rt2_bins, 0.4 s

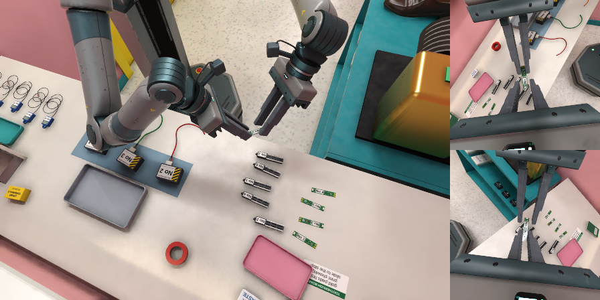R 571 -354 180, 50 26 -83, 72 -66 22, 13. L 605 -317 181, -22 -53 -82, -72 65 -23, 28. Camera 738 -625 787, -28 30 -91, 86 51 -9

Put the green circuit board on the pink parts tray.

0 133 92 114 133 132 108 255 152 154 138 129 128 128 128
